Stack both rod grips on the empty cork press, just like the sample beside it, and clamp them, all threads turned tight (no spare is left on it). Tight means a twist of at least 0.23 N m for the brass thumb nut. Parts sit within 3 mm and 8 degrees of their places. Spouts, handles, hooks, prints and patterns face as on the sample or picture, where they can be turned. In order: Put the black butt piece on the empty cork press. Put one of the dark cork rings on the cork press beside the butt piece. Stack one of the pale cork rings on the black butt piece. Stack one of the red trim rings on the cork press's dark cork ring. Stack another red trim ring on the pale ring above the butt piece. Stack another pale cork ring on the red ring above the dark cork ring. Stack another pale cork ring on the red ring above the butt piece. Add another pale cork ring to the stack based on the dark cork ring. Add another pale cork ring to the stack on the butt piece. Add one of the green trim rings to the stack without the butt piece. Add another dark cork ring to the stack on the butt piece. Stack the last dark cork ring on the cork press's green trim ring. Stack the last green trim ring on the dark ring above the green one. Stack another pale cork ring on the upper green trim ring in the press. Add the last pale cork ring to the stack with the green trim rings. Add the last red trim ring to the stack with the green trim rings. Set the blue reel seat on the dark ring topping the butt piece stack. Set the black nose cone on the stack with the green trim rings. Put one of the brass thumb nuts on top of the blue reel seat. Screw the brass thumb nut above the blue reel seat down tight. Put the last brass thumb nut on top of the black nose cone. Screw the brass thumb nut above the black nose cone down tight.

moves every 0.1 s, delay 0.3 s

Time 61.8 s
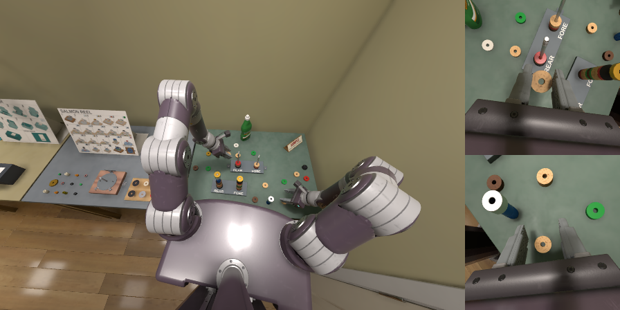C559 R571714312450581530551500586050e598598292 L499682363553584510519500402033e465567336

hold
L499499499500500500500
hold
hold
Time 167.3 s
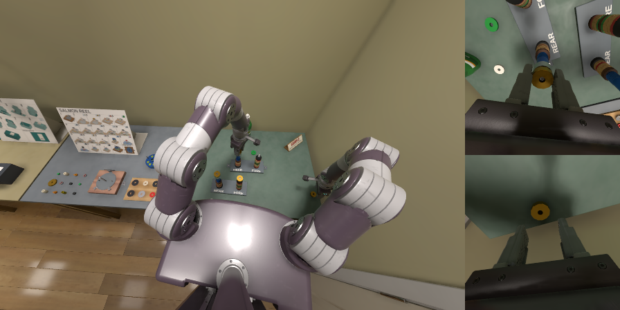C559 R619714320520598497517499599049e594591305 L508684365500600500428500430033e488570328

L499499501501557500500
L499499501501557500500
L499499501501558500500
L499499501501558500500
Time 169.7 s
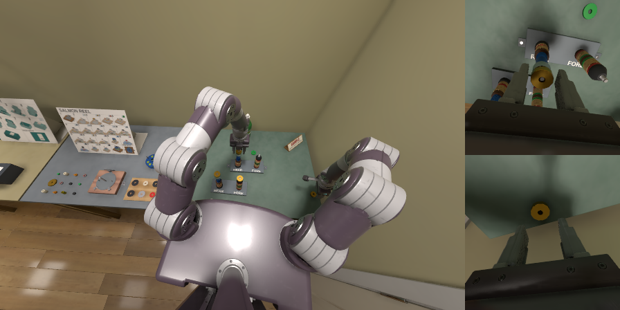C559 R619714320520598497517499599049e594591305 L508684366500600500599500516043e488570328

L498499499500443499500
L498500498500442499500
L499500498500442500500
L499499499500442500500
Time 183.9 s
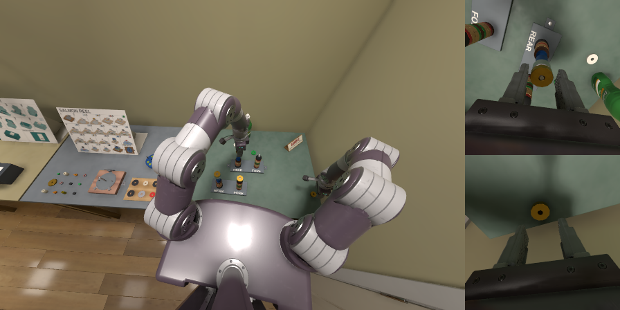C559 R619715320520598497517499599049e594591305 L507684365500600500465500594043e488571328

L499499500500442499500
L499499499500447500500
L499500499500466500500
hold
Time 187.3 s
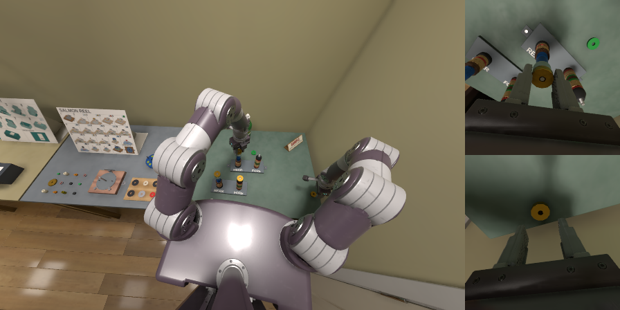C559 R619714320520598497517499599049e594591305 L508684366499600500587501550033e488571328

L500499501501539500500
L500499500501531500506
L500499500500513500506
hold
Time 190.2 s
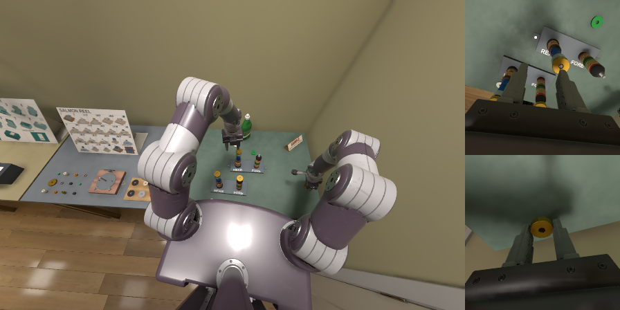C559 R602711330521598497517500599033e578587313 L494671363500600500599500513046e477558322

R455480525 L487502496
R455479525
R455479524 L499499499
R455479525
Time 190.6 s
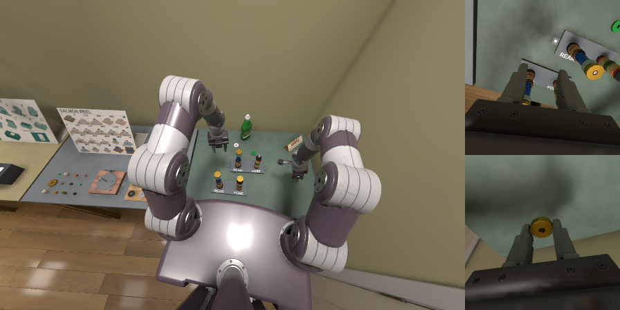C559 R583703340521598497517500599033e564580319 L481674361500600500599500513046e471559322

R455479525
R455479525
R457479525
R459480524
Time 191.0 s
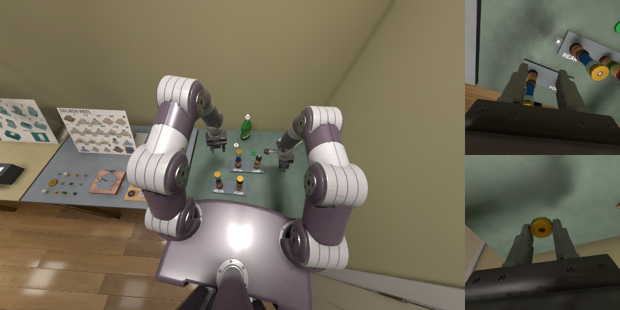C559 R565694350521598497517500599033e551575321 L480674361500600500599500513046e471558322

R467484518
R477489512
R488495505
R496497502 L501499499
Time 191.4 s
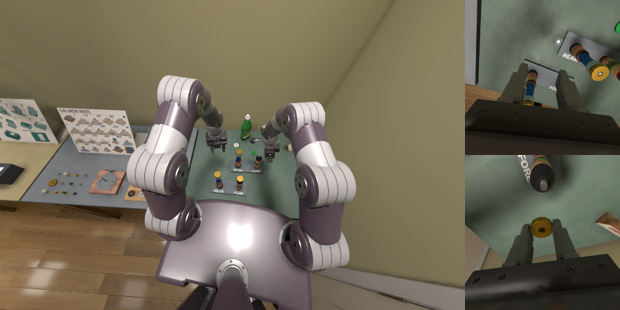C559 R548686360521598497517500599033e541574321 L480674361500600500599500513046e471558322

hold
hold
hold
hold
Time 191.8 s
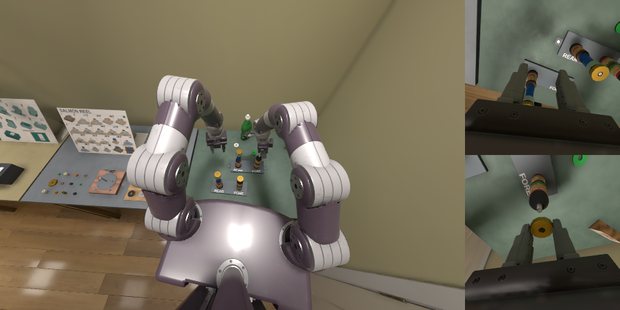C559 R543684363521598497517500599033e539574321 L480674361500600500599500513046e471559322

R501500499
R502500499 L501499499
hold
hold
hold
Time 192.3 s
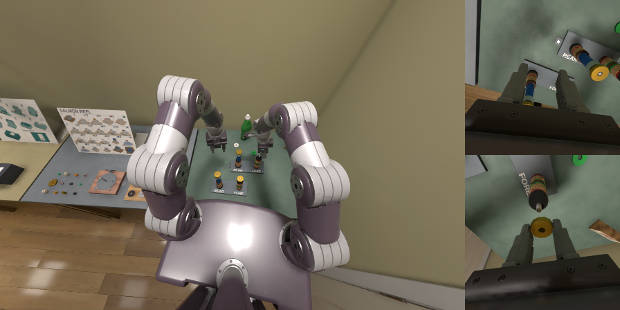C559 R544684363521598497517500599033e540574321 L480674361500600500599500513046e471559322

R496499499
R492500499
R490500500
R490501500
R493502500
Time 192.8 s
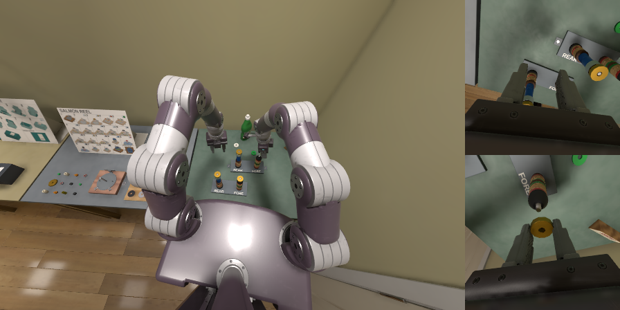C559 R542685363521598497517500599033e539574321 L481674361500600500599500513046e471559322

R497503500
R499503499
R500504499
R500505499
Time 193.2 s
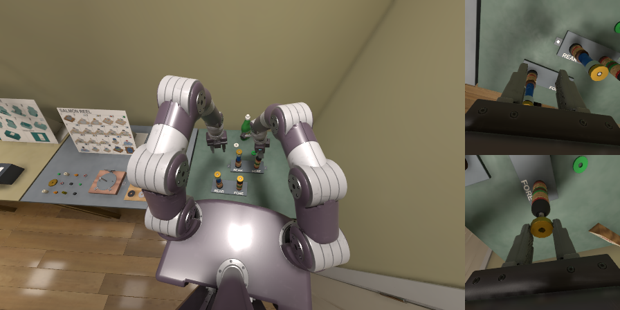C559 R539686363521598497517500599033e537576322 L481674361500600500599500513046e471559322

R501506499
hold
R500500499
hold
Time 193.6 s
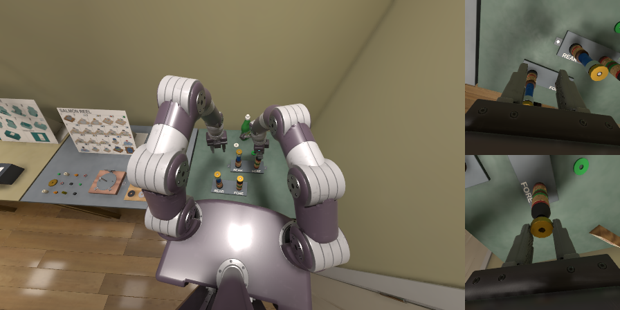C559 R539688363521598497517500599033e537578322 L481674361500600500599500513046e471559322

hold
R500500499
R500501499500500500513
hold
hold
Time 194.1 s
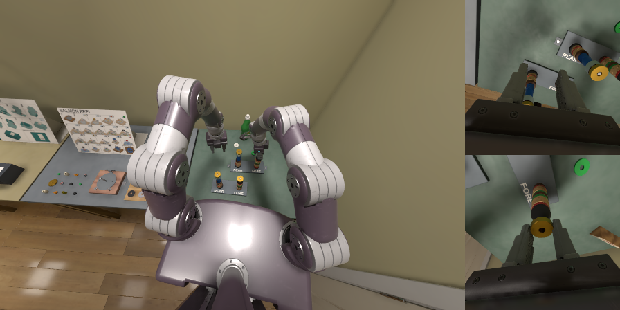C559 R539689363521598497517500599033e537578323 L481674361500600500599500513046e471559322

hold
R501498498
R503490498
R505481498500497500500
R505481499500483501500
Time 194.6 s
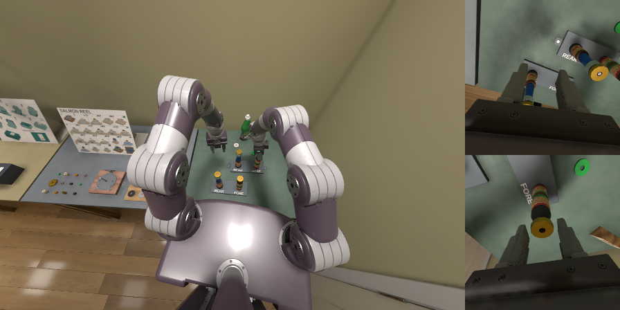C559 R539689363521598497517500599046e537578322 L481674361500600500599500513046e471559322

R503486500500467502500
R501492500499458502500
R499496501499454501500
R498499501499452501500
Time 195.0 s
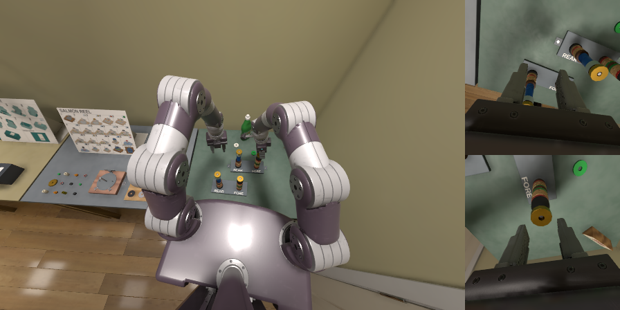C559 R541682364519598502493500600046e538572320 L481674361500600500599500513046e471559322

R498499501499451501500
R498499500499451502500
R498499500498452501500
R498499500498452501500
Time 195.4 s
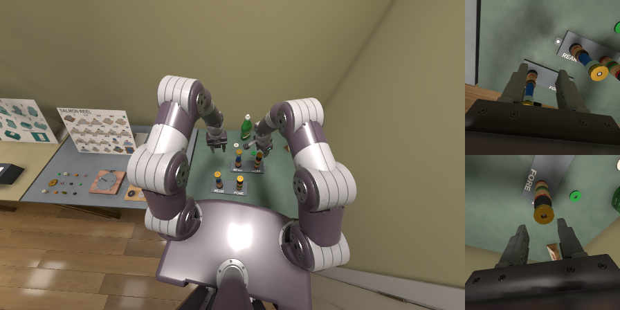C559 R540682364512599511431500572046e540568318 L481674361500600500599500513046e471559322

R498500499498451500500
R498499499498452500500
R498500497498452499500
R498499498498451499500
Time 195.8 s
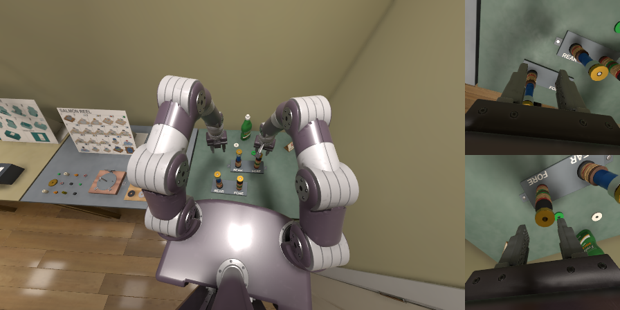C559 R539682365501599514401500511046e543567318 L481674361500600500599500513046e471559322

R499499498498451499500
R499499498498452498500
R499500498499452498500
R499499498499451498500
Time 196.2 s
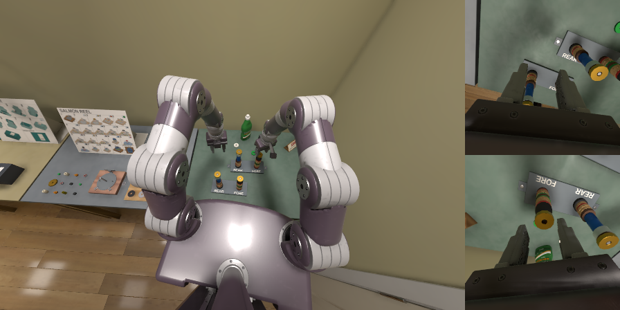C559 R538682364494599509417500444046e546567319 L481674361500600500599500513046e471559322

R499499498499452498500
R500499498500451497500
R500500498500451497500
R500499498500452498500
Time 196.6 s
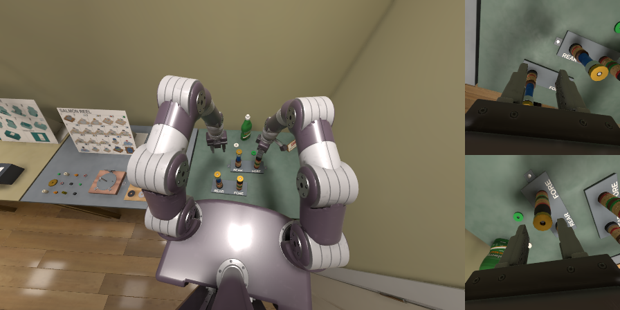C559 R537682364493600502473500404046e546569320 L481674361500600500599500513046e471559322

R500499499501453498500
R500499499501452498500
R500499499502452498500
R500499499502453498500
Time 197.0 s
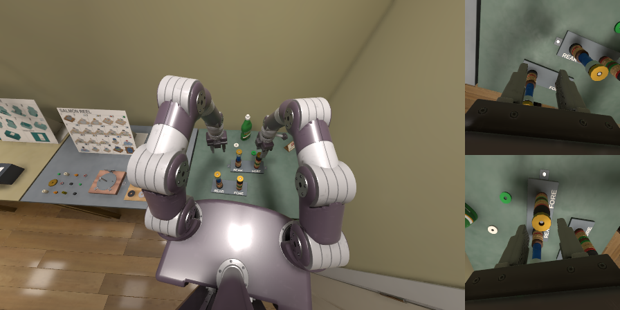C559 R538682363496600498541500409046e545570320 L481674361500600500599500513046e471559322

R500499499502455498500
R500499500502464499500
R500499499501474500500
R500499499500487500500
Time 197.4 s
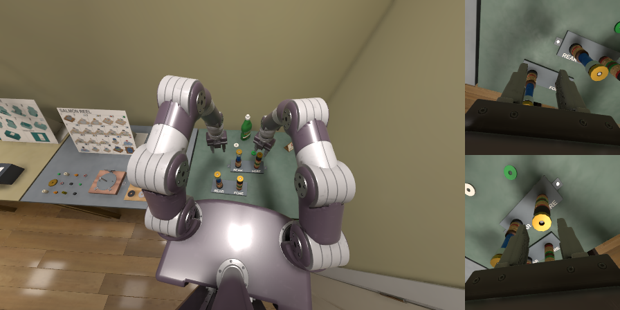C559 R537682364500600499593500462046e544570320 L481674361500600500599500513046e471559322

R500499499500496500500
hold
hold
R500509499
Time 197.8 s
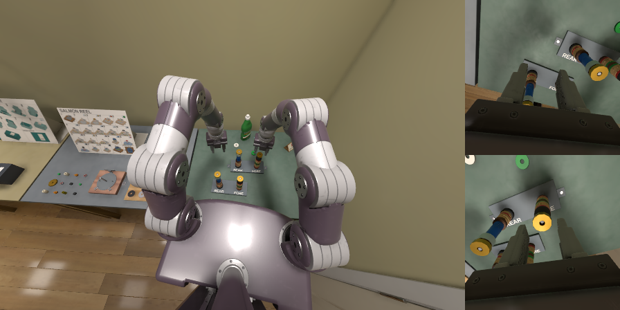C559 R537682364500600500598500479046e543570320 L481674361500600500599500513046e471559322

R500517499
R500518499
R500513499
R500508499
R500504499
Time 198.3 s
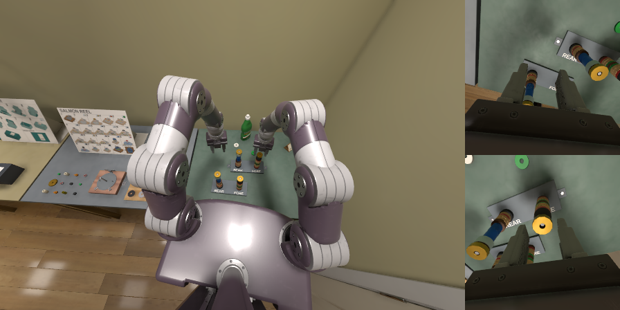C559 R537686364500600499598500478046e543574322 L481674361500600500599500513046e471559322

hold
hold
R500499499500500500483
hold
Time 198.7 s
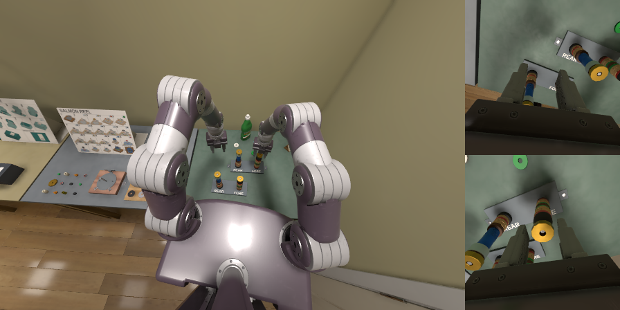C559 R537690364500600500598500478046e543576323 L481674361500600500599500513046e471559322

hold
hold
hold
R500499499501500500495
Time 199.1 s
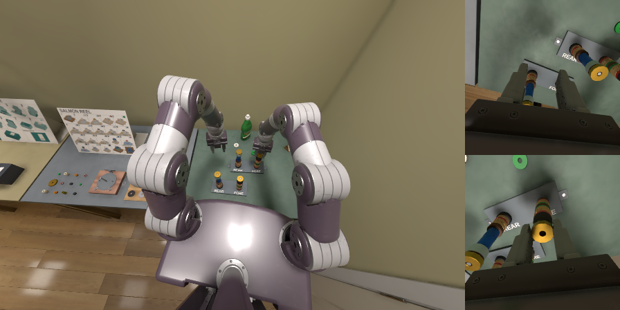C559 R537690364500600499598500478033e543576323 L480674361500600500599500513046e471559322

hold
hold
R500500499500522500500
R500501499500545500500
R500501499500556500500
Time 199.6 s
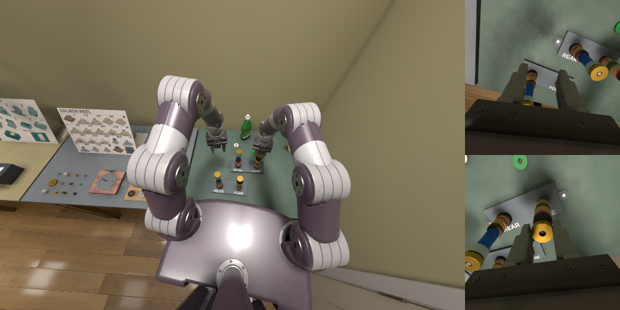C559 R537690364500600500598500478033e543576323 L481674361500600500599500513046e471559322

R500501499500556501500
R500501499500556501500
R500501499500556501500
R500501499500556500500
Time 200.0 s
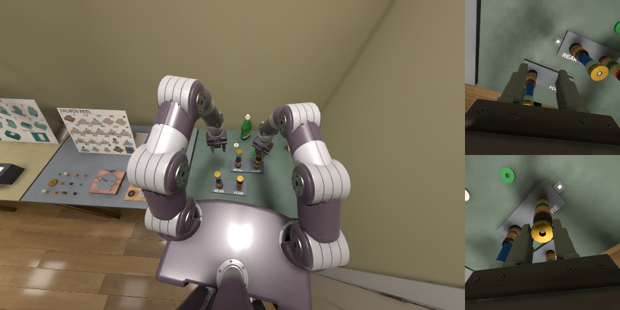C559 R537690364500600500567500426033e543576323 L481674361500600500599500513046e471559322

R500501499500556500500
R500501499500557501500
R500501499500557501500
R500501499500557501500
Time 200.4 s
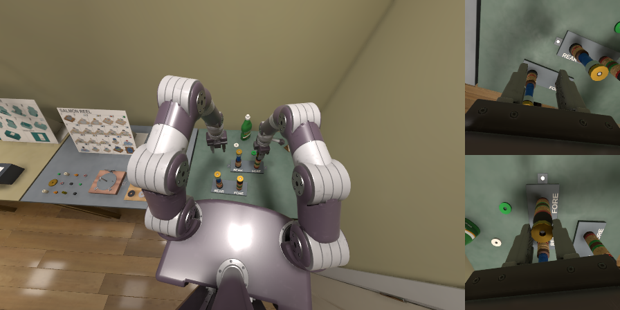C559 R537690364500600500492500400033e543576323 L481674361500600500599500513046e471559322

R500501499500556500500
R500501499500556500500
R500501499500557501500
R500501499500556501500
